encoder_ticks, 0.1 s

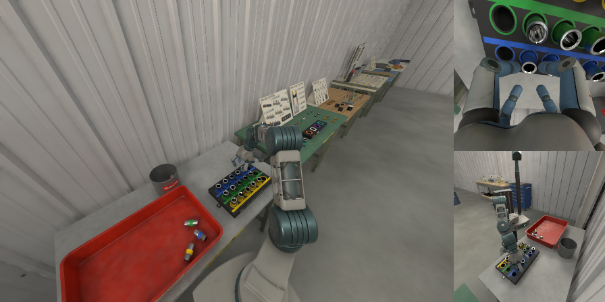R joints 59 -40 37 88 -16 45 -81, 623 -226 888, 20 14 -97, 24 95 19, 52, tips 0 -36 158, 37 0 158, 0 35 157, -35 0 157. Torso joints 578. Base. Camera 19 129 1562, 72 -31 -63, -39 -92 0
2715,1592,2474,3047,1866,2560,1124,52,0,-36,158,37,0,158,0,35,157,-35,0,157,578,0,0,2048

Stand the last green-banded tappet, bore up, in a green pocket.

2710,1574,2408,3069,1865,2606,1131,60,0,-40,158,40,0,158,0,40,157,-40,0,157,578,0,0,2048
